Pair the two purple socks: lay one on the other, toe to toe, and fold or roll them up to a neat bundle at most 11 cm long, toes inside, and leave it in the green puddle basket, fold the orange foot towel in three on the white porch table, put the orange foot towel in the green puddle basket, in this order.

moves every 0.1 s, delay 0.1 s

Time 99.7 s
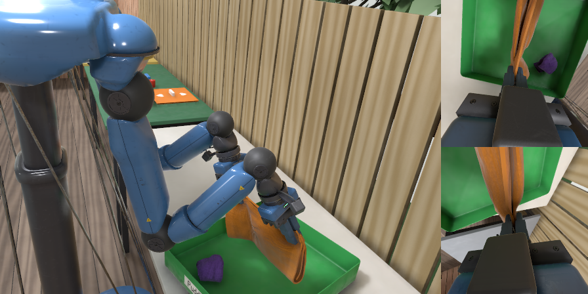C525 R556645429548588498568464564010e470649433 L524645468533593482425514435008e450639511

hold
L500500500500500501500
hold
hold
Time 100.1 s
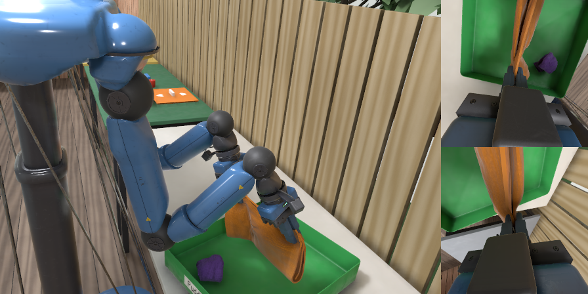C525 R556645429548588498568464564010e470649434 L524645468533593482425513435008e450639511

hold
hold
R500499500500500500500
R500501500 L500501500
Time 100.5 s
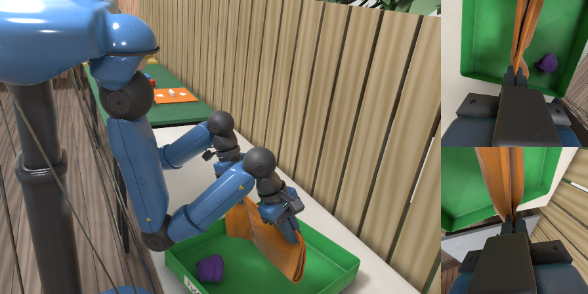C525 R556645429548588498568464564010e470649434 L524645468533593481425513435008e450639511

R500508501500501502500 L500507501501500502500
R501517503500501505500 L500516503503500505500
R503527505500500509500 L502527504506500509500
R506535506500500512500 L505534506507500512500
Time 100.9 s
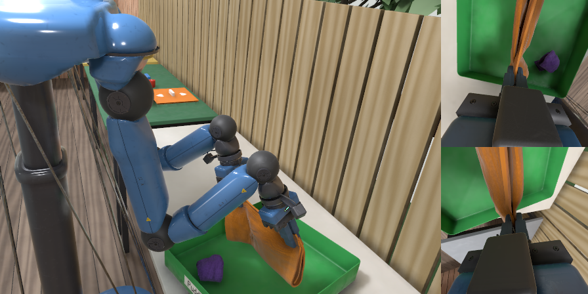C525 R556649430544590499569467564010e470649434 L524649468529594483425512435008e450639511

R510537508501501513500 L509536509507500513500
R513534511501501513500 L513534511507500513500
R517529515501500512500 L517529514507500511500
R520525517501500511500 L520526517505500509500
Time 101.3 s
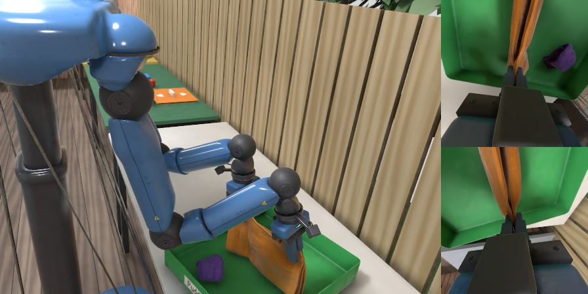C525 R560664433526597500575480564010e476648434 L528664472511599494423505436008e455635510

R521522518501500511500 L521524518503500506500
R522520519500500510500 L523522519502500504500
R523520519500500508500 L523521520502500503500
R522519518500500507500 L523520519
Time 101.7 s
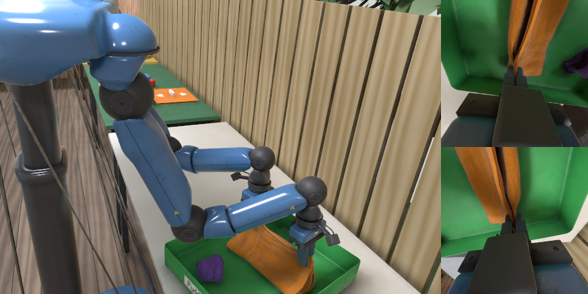C525 R571676442508600500577494564010e489644437 L539676481501600500423500436008e464630511

R520518516500500506500 L521519517
R518517515500500504500 L518517515
R516515512 L516516514
R513513510 L513515512
